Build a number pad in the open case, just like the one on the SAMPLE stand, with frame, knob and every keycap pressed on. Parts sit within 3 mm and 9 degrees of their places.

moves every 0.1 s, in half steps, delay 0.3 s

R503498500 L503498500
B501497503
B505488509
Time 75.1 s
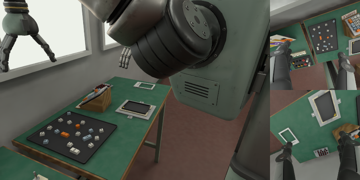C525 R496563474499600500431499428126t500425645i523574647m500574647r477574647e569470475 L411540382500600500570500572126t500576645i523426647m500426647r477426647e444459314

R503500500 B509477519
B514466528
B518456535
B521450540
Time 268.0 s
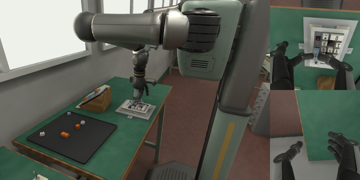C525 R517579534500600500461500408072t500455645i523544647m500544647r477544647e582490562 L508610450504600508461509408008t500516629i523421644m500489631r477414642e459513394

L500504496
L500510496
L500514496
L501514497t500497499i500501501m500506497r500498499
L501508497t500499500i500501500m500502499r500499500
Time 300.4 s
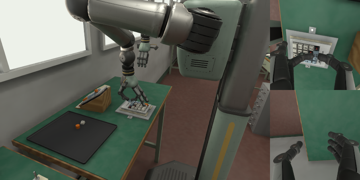C525 R517579534500600500461500408072t500455645i523544647m500544647r477544647e582490562 L496607438509600496406509534009t500516630i523419644m500489631r477414642e459496387

hold
L500506500
L498512501
L500514500
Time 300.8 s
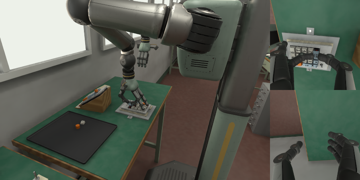C525 R517579533500600500461500408072t500455645i523544647m500544647r477544647e582490562 L496610438508600497408509539009t500516630i523419644m500489631r477414642e459498387

L501514497t500496498m500505498
L501510497t500499499m500502499
L501504497t500501500m500499500
hold
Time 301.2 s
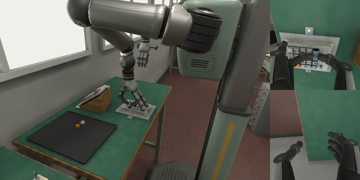C525 R517579534500600500461500408072t500455645i523544647m500544647r477544647e582490562 L495612439508600497408509539009t500516630i523419644m500489631r477414642e458500388

Lt500502500m500498500
Lt500502500m500498500
L501498497t500504500m500496500
L501494497t500502500m500497500
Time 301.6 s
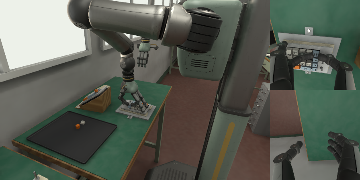C525 R517579534500600500461500408072t500455645i523544647m500544647r477544647e582490562 L496614438508600497408509539009t500516629i523419644m500489631r477413642e458501388

L501488497t500496500i500479485m500503500r500484488e504486505
L503486496502500504500t500493500m500506500e504484505
L505486497503500505500i500482487r500486489
L504492498503500505500t500495499m500506499
Lt500496499m500506499
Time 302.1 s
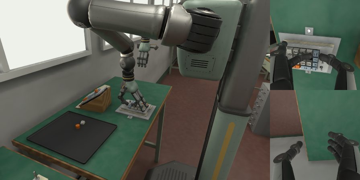C525 R517579534500600500461500408072t500455645i523544647m500544647r477544647e582490562 L495613438508600497408509539015t500518629i523416642m500486631r477411640e459499388

Lt500496500m500504500
Lt500496500
Lt500496500
L501504497t500500499m500502499
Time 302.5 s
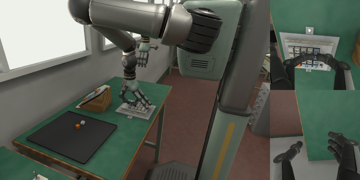C525 R517579534500600500461500408072t500455645i523544647m500544647r477544647e582490562 L496611438505600498408505539000t500512629i523398629m500494630r477398630e459498389

L501510497t500498498i500502502m500505497r500502502
L501514497i500504504r500504503
L501516497i500505504r500505504
L502516499r500504503
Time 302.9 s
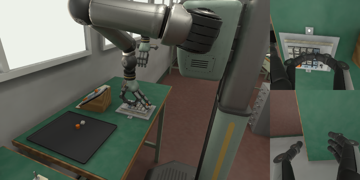C525 R517579534500600500461500408072t500455645i523544647m500544647r477544647e582490562 L496612438505600498408505539000t500510630i523397629m500495631r477398629e459498389

L502518499t500498499i500503503m500505498r500505504
L503518496t500497499i500506505m500507497r500506505
Li500506505r500507505
Li500507505r500507505
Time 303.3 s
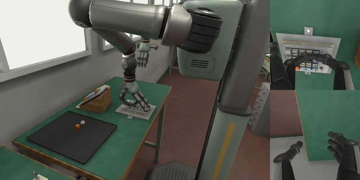C525 R517579533500600500461500408072t500455645i523544647m500544647r477544647e582490562 L496614438504600498408505539000t500509627i523403634m500495629r477403633e459500389

Li500504503m500506499
L502512495r500504502
L496498482499500498500t500501501i500497498m500501500r500499499
L482484464499498498500t500508503i500492494m500491502r500493495
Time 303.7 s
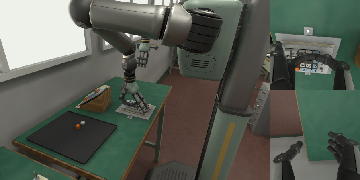C525 R517579534500600500461500408072t500455645i523544647m500544647r477544647e582490562 L496615438504600498408504539000t500509626i523409639m500496628r477410639e459501389

L460474437499494498500t500512503m500485501r500488491
L440472418499488498500t500511502i500494495m500485501r500488491
L425480414499486498500i500496496r500492493e499474389
L415488422499486498500t500504499i500496497
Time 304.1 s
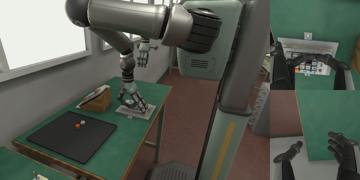C525 R517579534500600500461500408072t500455645i523544647m500544647r477544647e582490562 L493613434505600498408505538002t500512628i523406636m500492630r477408637e458499385

L407494437499486498500i500493494e507510401
L398500447499486498500t500501500r500496496e508524416
L394506456499486498500i500496496r500496496e508514452
L393510468499486498500r500496496
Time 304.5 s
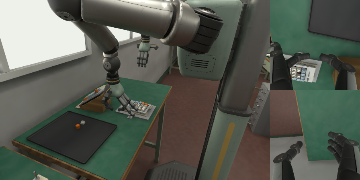C525 R517579533500600500461500408072t500455645i523544647m500544647r477544647e582490562 L475609416506600498404507528023t500521629i523403634m500480631r477401632e458494361

L398514483500486500500r500496496
L410518493500488500500r500496496e493532512
L440520500498492501500r500496496e491536518
L467520501500494500500
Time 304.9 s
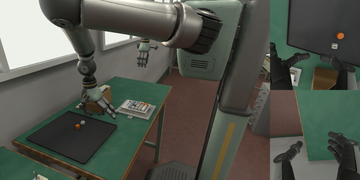C525 R517579533500600500461500408072t500455645i523544647m500544647r477544647e582490562 L452611408509600499402509518025t500522629i523398630m500479631r477401633e459498349

L487512502501498502500
hold
Lr500496496
hold
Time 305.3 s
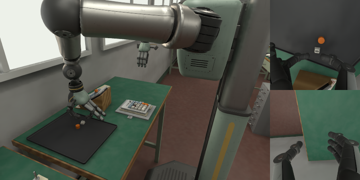C525 R517579533500600500461500408072t500455645i523544647m500544647r477544647e582489562 L440615408510600499401510512025t500522629i523398629m500479631r477401633e458503351

L501500497
L501512497
L502524495500498500500t500498500m500502500
L503522496t500495500m500505500
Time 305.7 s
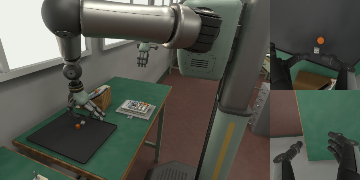C525 R517579533500600500461500408072t500455645i523544647m500544647r477544647e582490562 L440616408509600499401509512025t500522629i523398629m500479631r477402633e458504351

L501514497
L502506499t500496500m500505500
Lt500497500m500505500
Lt500497500m500505500
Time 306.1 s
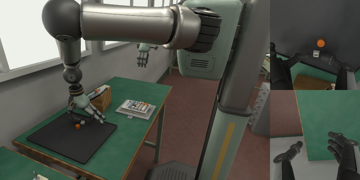C525 R517579533500600500461500408072t500455645i523544647m500544647r477544647e582490562 L440619408509600499401509511022t500520629i523398629m500481631r477402633e458506351

Lt500497500m500505500
Lt500496500m500505500
Lt500496500m500505500
Lt500499498m500503498r500496496
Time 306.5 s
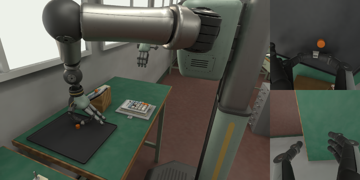C525 R517579533500600500461500408072t500455645i523544647m500544647r477544647e582490562 L440620408509600499401509511011t500516629i523398629m500488631r477402633e457507352

Lt500498497i500503503m500506496r500498499
Lt500497496i500506505m500507495r500503502
Lt500495497i500506505m500507496r500505504
L502494499i500506505r500506505
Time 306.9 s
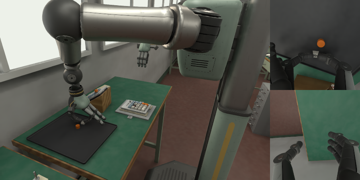C525 R517579533500600500461500408072t500455645i523544647m500544647r477544647e582490562 L440620408509600499401509511009t500515630i523398629m500489631r477402633e457506352

L504484498500502500500i500506505r500507505
L510476497500512500500i500507505
L528466498500542500500
L544456499500572500500i500507504
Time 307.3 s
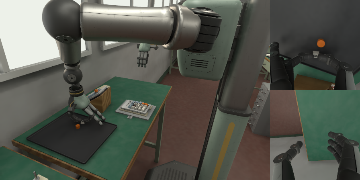C525 R517579533500600500461500408072t500455645i523544647m500544647r477544647e582490562 L440620408509600499401509511009t500516629i523404635m500489631r477406637e457506352

L556458501500586500500i500507504e504456509
L563468505499588498500i500507504e503462514
L566476508499588498500i500507504e500488513
L566482512500590500500e498494519
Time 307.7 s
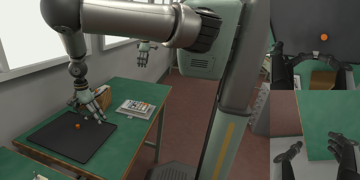C525 R517579533500600500461500408072t500455645i523544647m500544647r477544647e582490562 L447612408507600496412508548009t500516629i523412640m500489631r477415642e458501350

L566486517500588500500e497488530
L566486521499588498500
L567490523499588498500
L564492526499588498500
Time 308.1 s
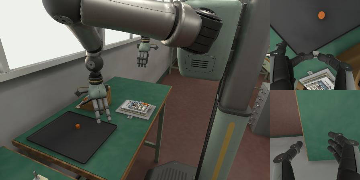C525 R517579533500600500461500408072t500455645i523544647m500544647r477544647e582490562 L461607410503600492462508592009t500516629i523419644m500489631r477415643e459496353

L561494530500586500500
L561496533500586500500e502486568
L561498537499588498500e504486572
L557500539499588498500e506492571
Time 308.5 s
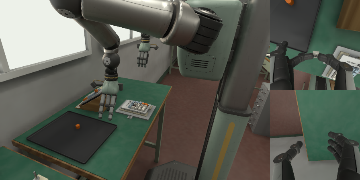C525 R517579534500600500461500408072t500455645i523544647m500544647r477544647e582490562 L475605416498600491527509596009t500516629i523420644m500489631r477415643e458493362

L554502542500588500500
L552504546502590499500
L546506549499588498500
L544508550499588498500
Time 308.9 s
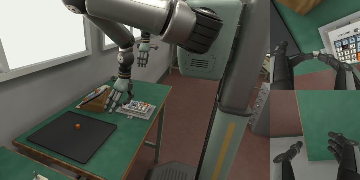C525 R517579534500600500461500408072t500455645i523544647m500544647r477544647e582490562 L487605424493600494581509558009t500516629i523420644m500489631r477415643e459490377

L539512548502582499500e517504556
L531514540502572499500
L518514527500552500500
L510514515500534500500
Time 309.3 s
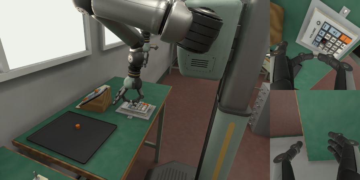C525 R517579534500600500461500408072t500455645i523544647m500544647r477544647e582489562 L497607436492600500600508496009t500516629i523420644m500489631r477415643e461491392

L504508505500516500500
L502502499
hold
hold
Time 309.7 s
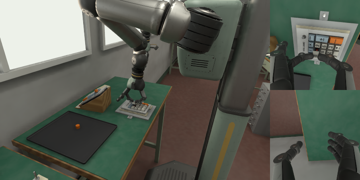C525 R517579534500600500461500408072t500455645i523544647m500544647r477544647e582489562 L501610441492600503592509462009t500516629i523420644m500489631r477415643e464492400

L504504498
L504510500
L504512500
L502512499t500496498m500506497r500497498
L501510497t500499499m500502499r500499499
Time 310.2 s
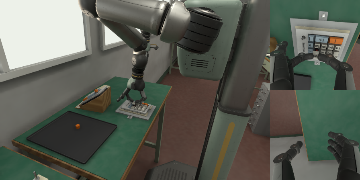C525 R517579534500600500461500408072t500455645i523544647m500544647r477544647e582490562 L501611442492600503592508462009t500516629i523420644m500489631r477415643e464493401

Lt500501500m500499500r500499500
hold
Lt500502500m500498500r500498499
Lt500503500i500492495m500495500r500492495
